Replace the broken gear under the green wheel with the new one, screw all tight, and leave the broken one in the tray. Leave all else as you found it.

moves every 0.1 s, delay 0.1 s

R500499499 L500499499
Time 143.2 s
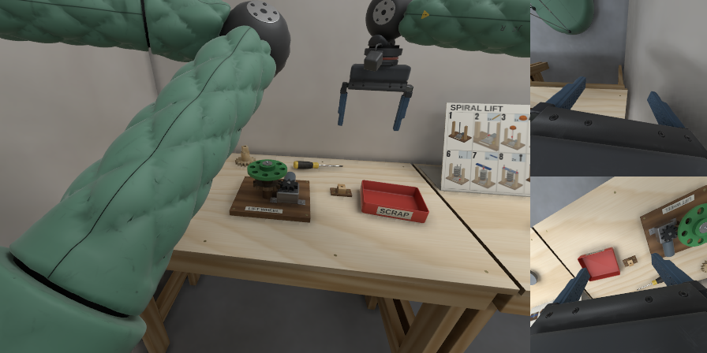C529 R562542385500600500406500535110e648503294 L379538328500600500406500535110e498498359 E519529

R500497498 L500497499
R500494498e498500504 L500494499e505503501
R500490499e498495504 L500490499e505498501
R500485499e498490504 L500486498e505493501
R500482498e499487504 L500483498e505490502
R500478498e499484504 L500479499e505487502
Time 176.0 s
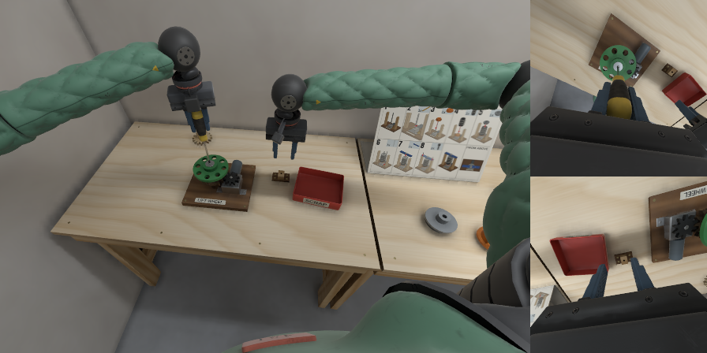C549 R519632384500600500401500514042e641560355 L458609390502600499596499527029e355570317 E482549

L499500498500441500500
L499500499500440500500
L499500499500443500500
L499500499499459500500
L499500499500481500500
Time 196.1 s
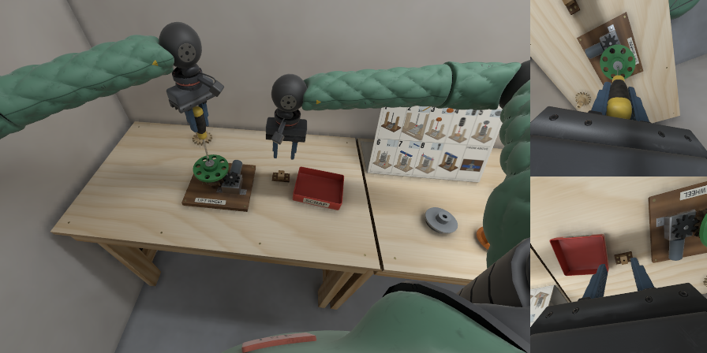C549 R519632384500600500401500514042e641560355 L458606389498600500424499435029e355562318 E482549

L500498499500557500500
L499498499500556500500
L499500498500550500500
L499504498500530500500
L500506499500509500500
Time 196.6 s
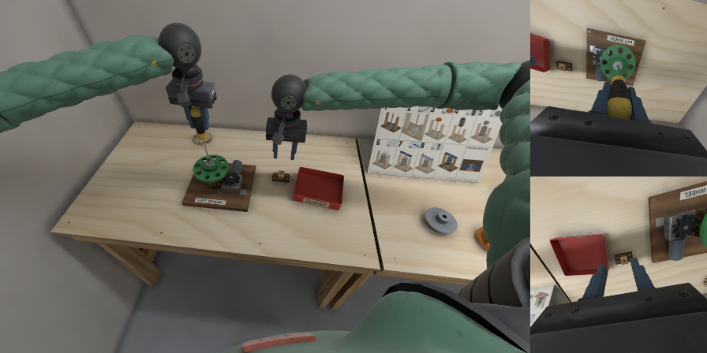C549 R519632384500600500401500514042e641560355 L458607390499600501404499526029e354559318 E482549

L500504499500495500500
L499501499500483500500
L499500498501465500500
L499500498501450500500
L499500499500443500500
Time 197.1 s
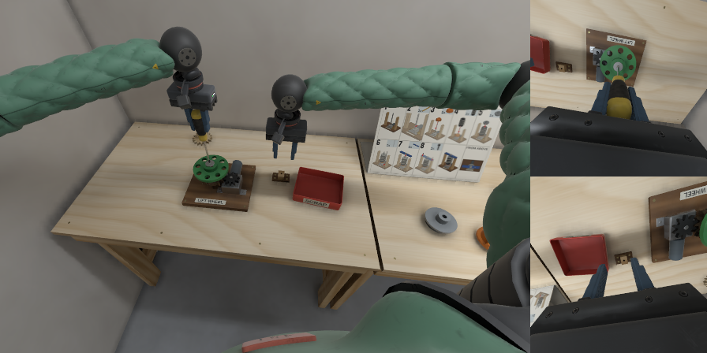C549 R519632384500600500401500514042e641560355 L458608390499600501401499511029e354561318 E482549

L499500499500441500500
L499500499500440500500
L499500498501440501500
L499500498501441501500
L499500498501441501500e504504503
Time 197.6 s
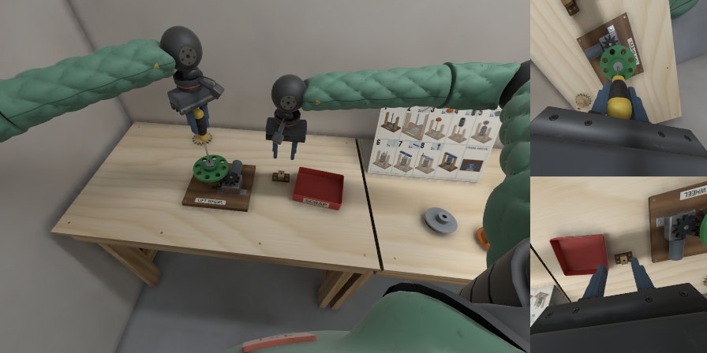C549 R519632384500600500401500514042e641560355 L458608390499600499438499422029e355564318 E482549

L499500498500441500500
L499500498500440500500
L499500498500442501500
L499500498500441501500
L499500498500441501500
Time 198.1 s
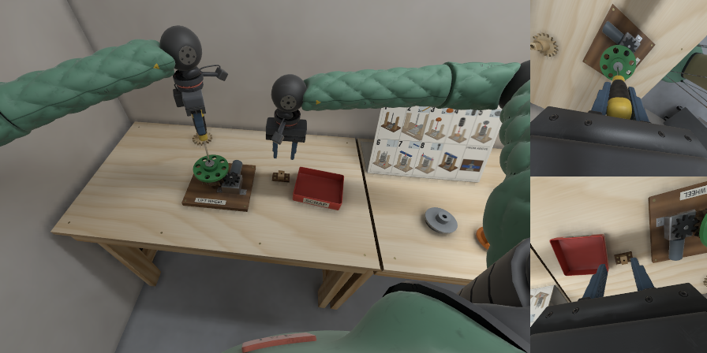C549 R519632384500600500401500514042e641560355 L458608390500600499535499406029e355566318 E482549

L499500498500441500500
L499500498500441500500
L499500498500441500500
L499500498500442501500
L500500498500440500500
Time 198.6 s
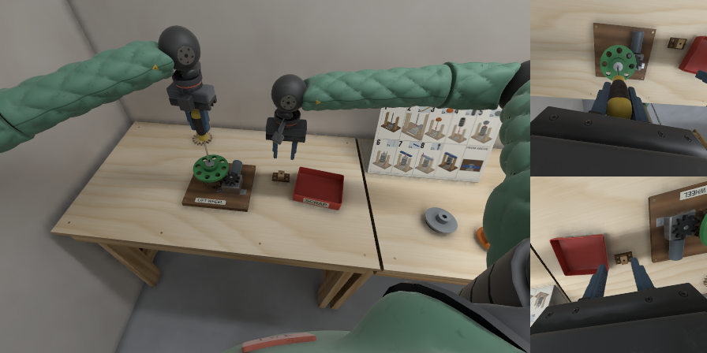C549 R519632384500600500401500514042e641560355 L458608390501600499598499481029e355569318 E482549

L500500498499440500500
L499500499499441500500
L499500499499440500500
L499500498500442500500
L499500498500446500500
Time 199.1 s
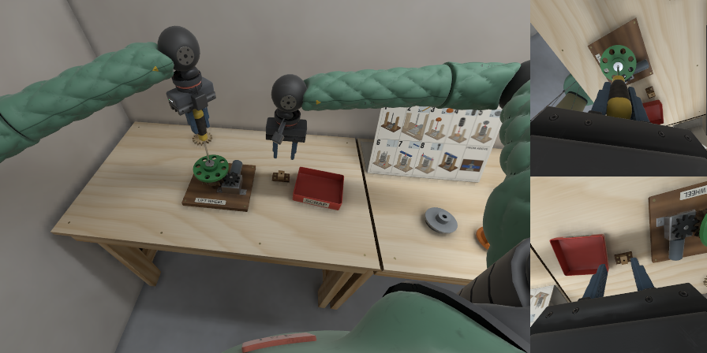C549 R519632384500600500401500514042e641560355 L458608390502600500566499575029e356573317 E482549

L499500498500466500500
hold
hold
R497499499 L499498499
R486499500 L497489500
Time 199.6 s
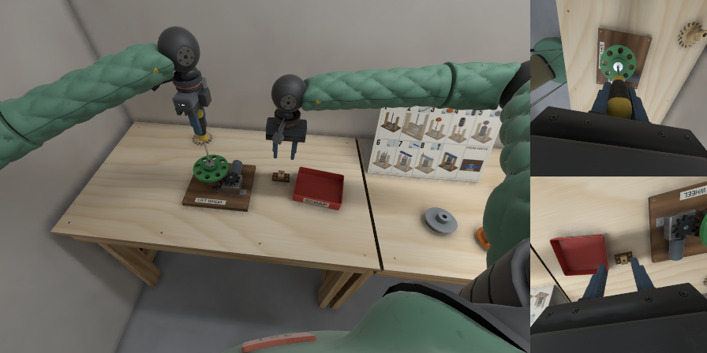C549 R519632384500600500401500514042e641560355 L458608390501600501521499598029e356576317 E482549

R472499501 L493479502500501500500e499478504
R456499501 L478479510500506500500e491467499
R445499501 L463485519500510500500e489474495
R441499502 L454493525500513500500
R441499503 L450495528500514500500
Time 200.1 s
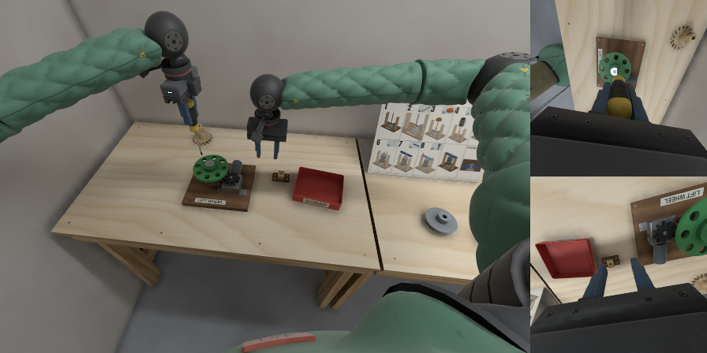C549 R503633385500600500401500514042e626562365 L450602395501600500529499596029e352566316 E482549

R442500503e443507524 L450495528500515501500
R442500503e440505522 L450494529501515501500
R442499503 L450493528501515501500
R445499502 L450494528501514500500
R453499501 L449494528500515500500
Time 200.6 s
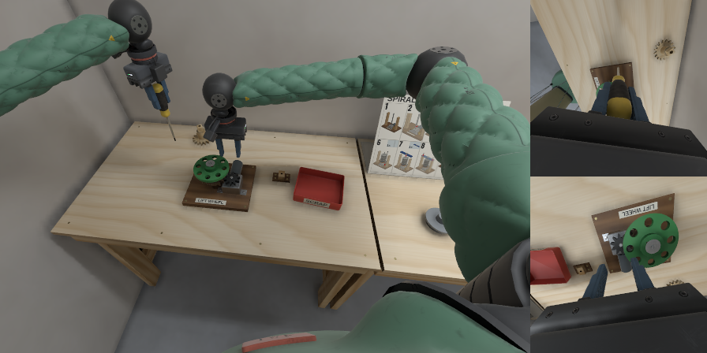C549 R474633388501600500401501514042e599563377 L426600410501600500552500585029e348562311 E482549

R466499501 L452495527500514501500
R483499500 L461495522501511501500
L473496516501508501500
R502498499 L487497508501505501500
L497497503
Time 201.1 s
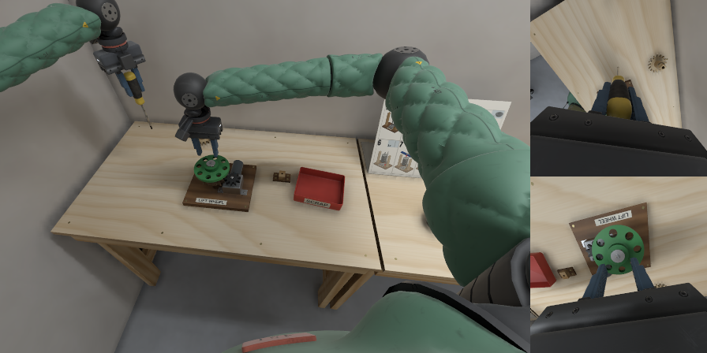C550 R459634389501600500401501514042e585565381 L405599423501600500570500572029e348559310 E482549

hold
hold
hold
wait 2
R502498499 L503498500
hold
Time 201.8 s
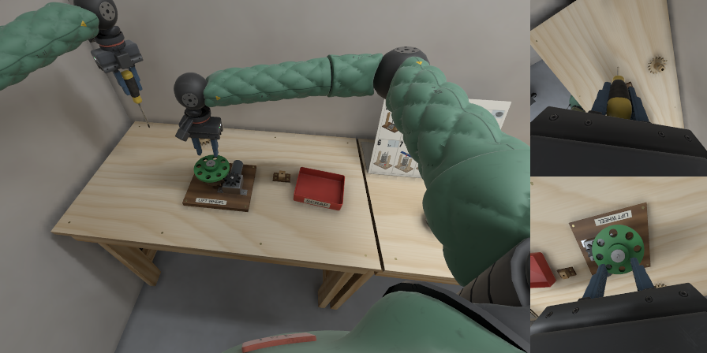C549 R459634389500600500401500514042e585565381 L403599425500600500571500570029e348558311 E482549

hold
hold
R500513499 L501499499
R500527498
R501529498
